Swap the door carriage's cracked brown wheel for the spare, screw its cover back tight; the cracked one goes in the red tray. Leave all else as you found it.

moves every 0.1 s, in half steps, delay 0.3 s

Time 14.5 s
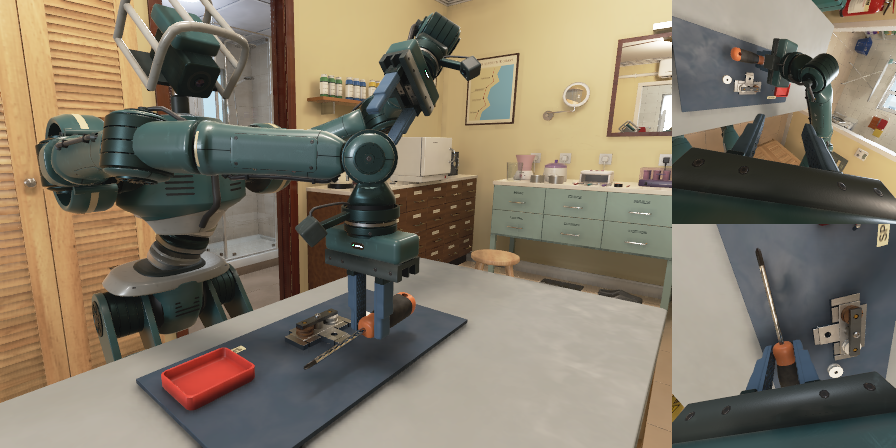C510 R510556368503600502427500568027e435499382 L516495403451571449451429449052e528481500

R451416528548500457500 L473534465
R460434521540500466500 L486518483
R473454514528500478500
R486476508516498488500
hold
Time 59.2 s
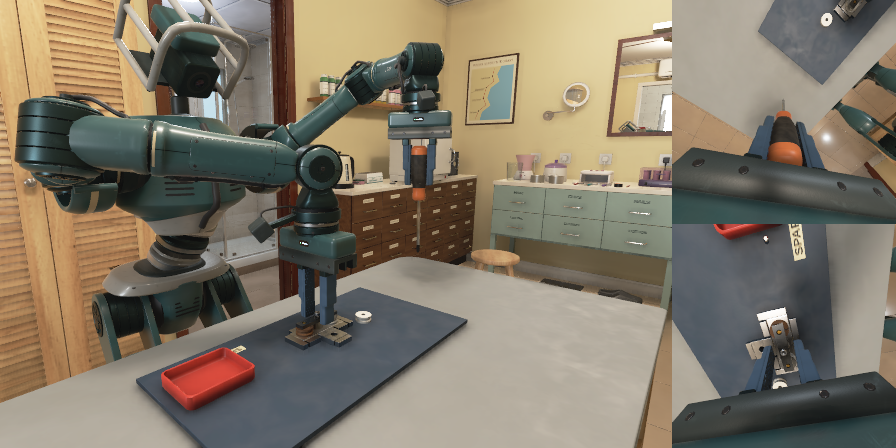C510 R493562387500600500427500568029e421497370 L539519439500600500406500533029e520461512

hold
hold
hold
hold
hold
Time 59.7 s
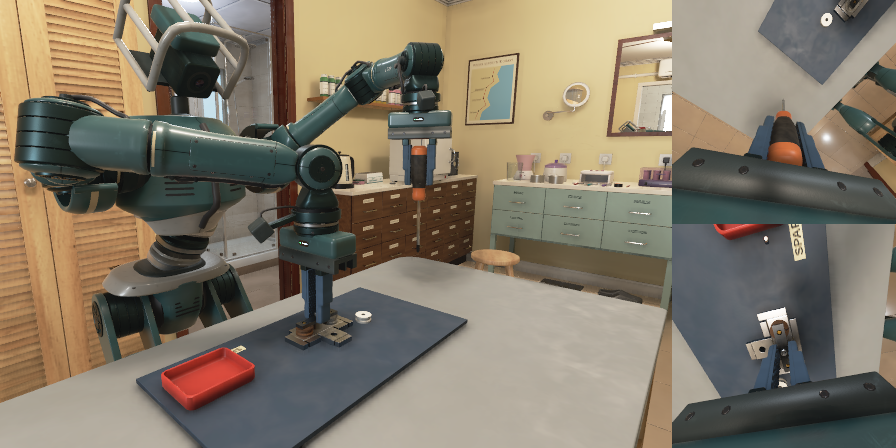C510 R493562387500600500427500568013e421497370 L539519439500600500406500533029e520461512

hold
R500492500
R500486500
hold
R500496500
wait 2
R500496500
R500492500
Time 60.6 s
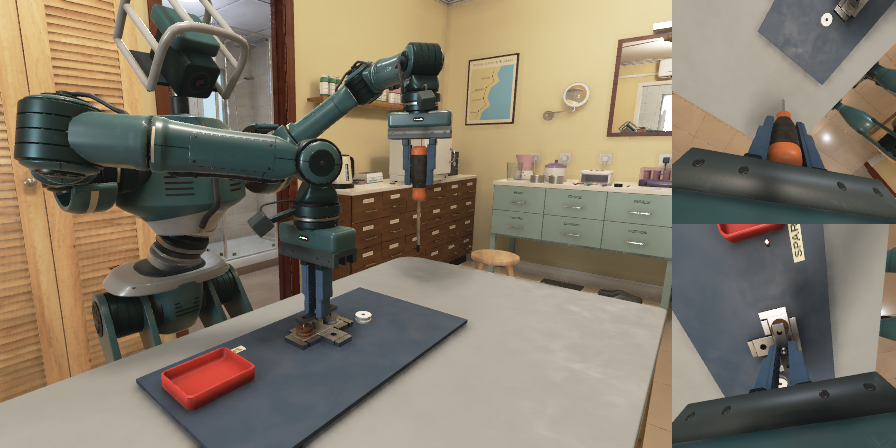C510 R493560387500600500427500568013e420496370 L539519439500600500406500533029e520461512

R500484500
R495482504
R478492520
R460504536
R451518544
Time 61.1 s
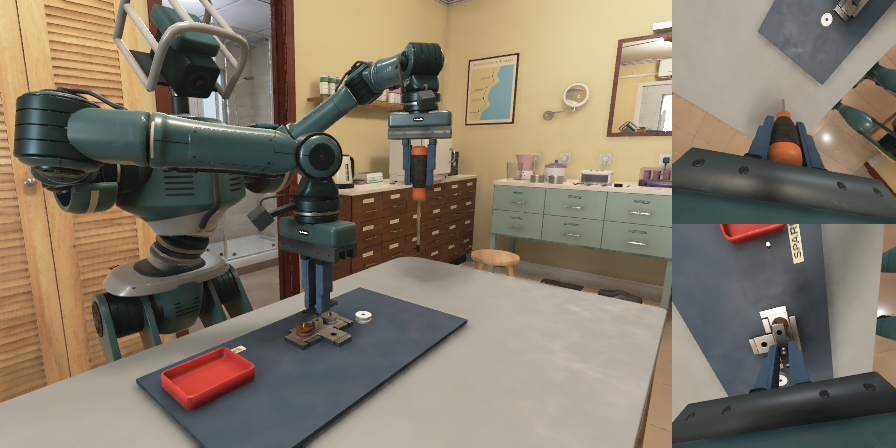C510 R493557387500600500427500568013e420495370 L539519439500600500406500533029e520461512

R452530543
R470536526
R491534507e502510499
R500526500e507506502
R500518500
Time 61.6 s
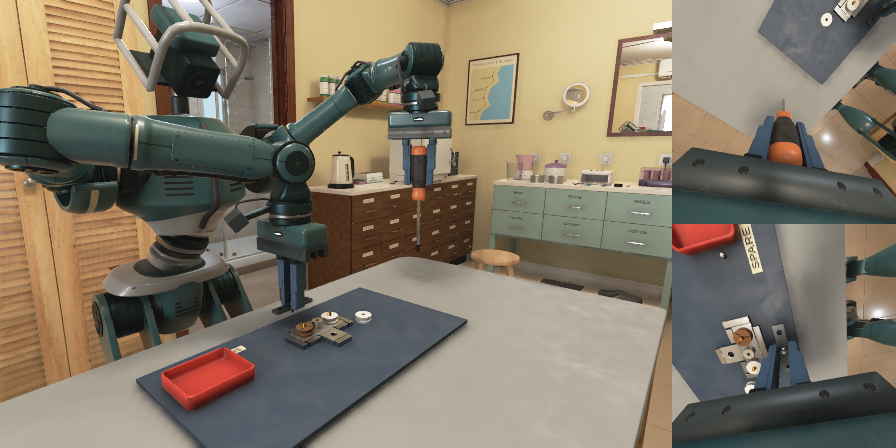C510 R482561397501600500427500568013e415495367 L539519439500600500406500533029e520461512

hold
hold
hold
R500500500500500500525
hold
hold
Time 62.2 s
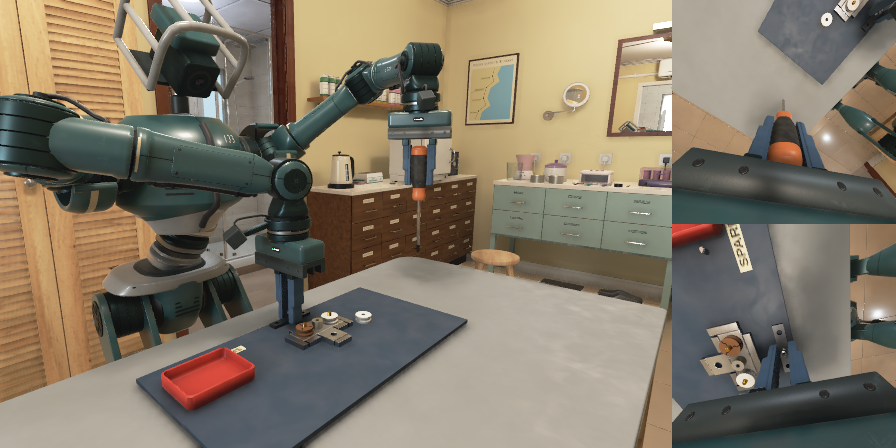C510 R482566397500600500427500568013e415497367 L539519439500600500406500533029e520461512

hold
hold
hold
R500496500
R500486500
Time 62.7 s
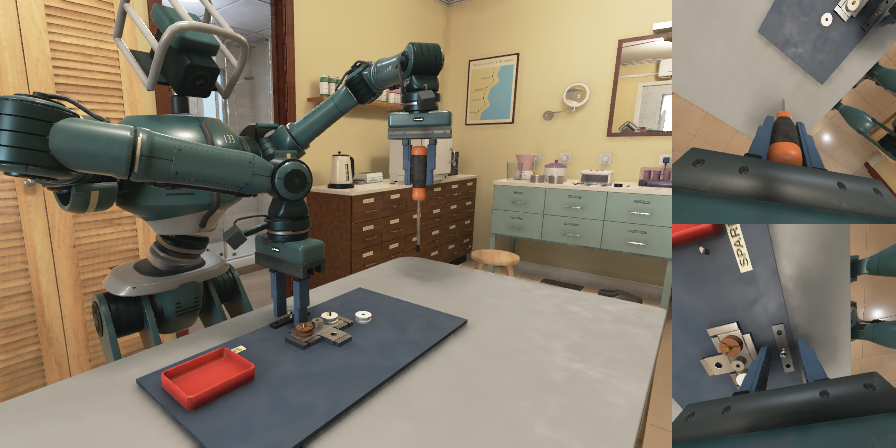C510 R482566397500600500427500568038e415497367 L539519439500600500406500533029e520461512

R500474500
R500466500
R508466484
R519474457
R529488439
R532504434
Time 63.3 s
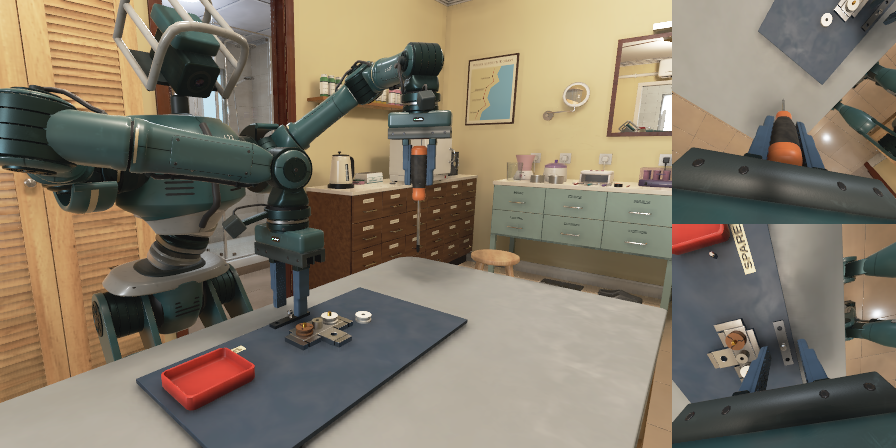C510 R482561397500600500427500568038e414495367 L539519439500600500406500533029e520461512

R526518449
R511528476
R502528496
R500520500
R500510500
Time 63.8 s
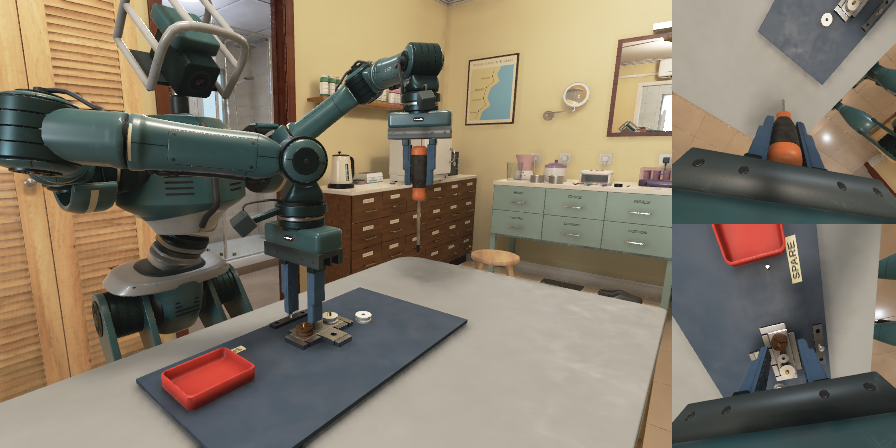C510 R488560383500600500427500568038e416496368 L539519439500600500406500533029e520461512

hold
hold
hold
R500500500500500500462
hold
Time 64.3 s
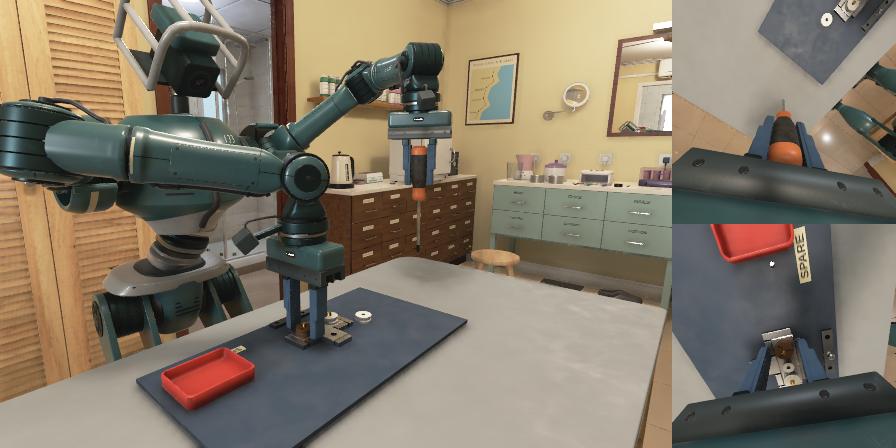C510 R489564382500600500427500568038e416498368 L539519439500600500406500533029e520461512

hold
hold
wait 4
R500492500
R500484500
R500474500
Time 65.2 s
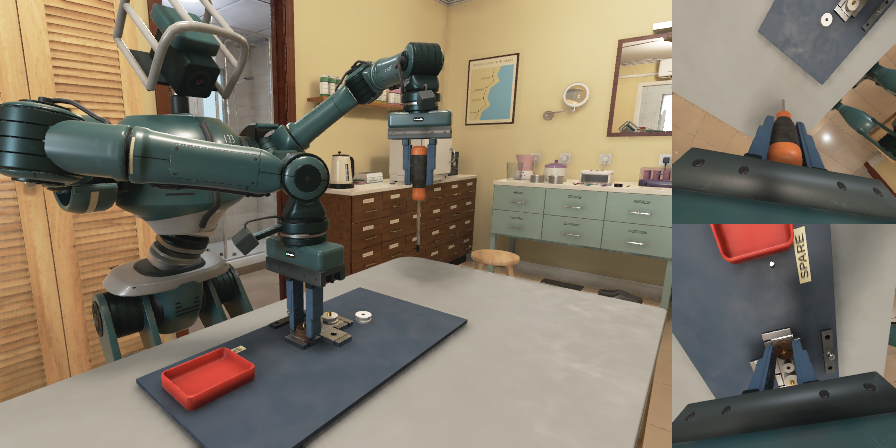C510 R489564382500600500427500568024e416498368 L539519439500600500406500533029e520461512

R499466498
R490468490
R479476476
R463484456
R449490441
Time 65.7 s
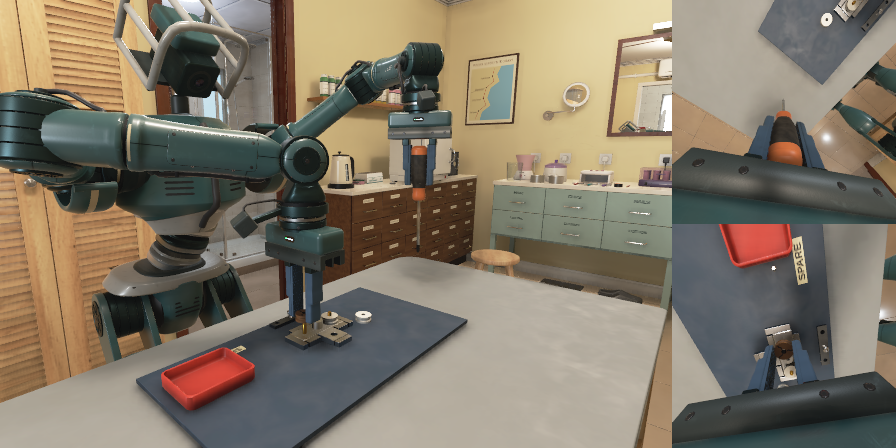C510 R489559382500600500427500568024e416496368 L539519439500600500406500533029e520461512

R438496431e435496475
R435500427e431498478
R437502430e435500482
R445504436
R457504452
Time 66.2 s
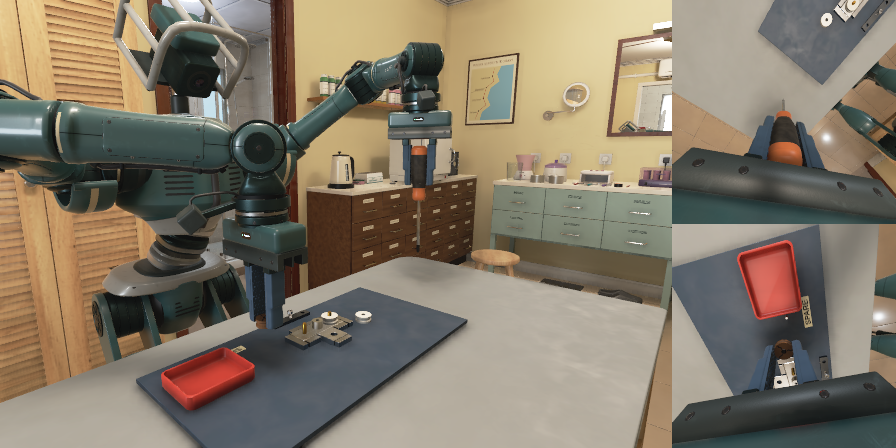C510 R475555368500600500427500568024e403494362 L539519439500600500406500533029e520461512

R472504468
R488502484
R496500495
hold
hold
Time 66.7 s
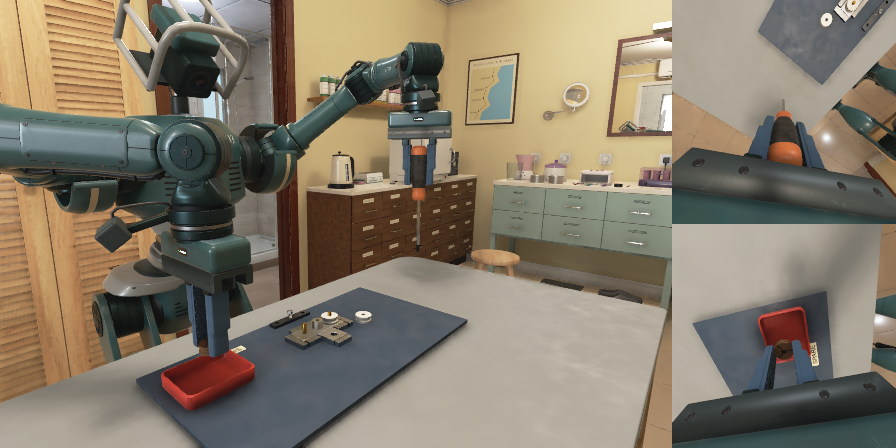C510 R463556355500600500427500568024e389495359 L539519439500600500406500533029e520461512

R498512501
R495526504
R495536504
R498538504
R500530503
R500518500
